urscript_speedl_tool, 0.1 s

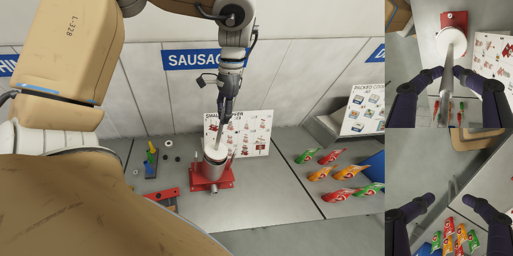R 408 329 -66, 0 100 0, -64 0 77, 40, tips 0 -29 146, 0 28 146. L 98 281 324, 1 99 -10, -10 10 99, 9, tips 0 12 145, 0 -13 146. Base. Head 40 45. Camera 730, 0 71 70, 100 0 0

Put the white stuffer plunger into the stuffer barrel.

speedl(in_tool([0.000, 0.000, 0.000, 0.00, 0.00, 0.00]), a=5) # right
rq_move(174) # right
set_thumb([0.000, 0.000, 0.000]) # right
set_index([0.000, 0.000, 0.000]) # right
speedl(in_tool([0.012, -0.007, 0.027, 0.08, 0.01, 0.00]), a=5) # left
rq_move(255) # left
set_thumb([0.000, 0.000, 0.000]) # left
set_index([0.000, 0.000, 0.000]) # left
set_base([0.000, 0.000, 0.00])
set_head([0.00, 0.00])
